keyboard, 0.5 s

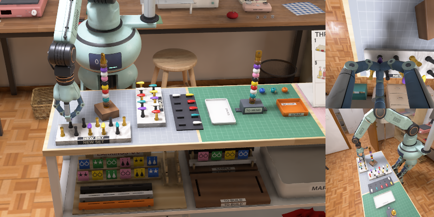R -321 904 1340, -1 100 1, 92 1 -40, 0, tips 0 -7 133, 7 4 133, -7 4 133. Base. Camera 965, 1 54 84, 100 -1 0

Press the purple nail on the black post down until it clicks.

> a1 f15 z24 thumb 0 21 -18 index -25 -15 -29 middle 25 -15 -29
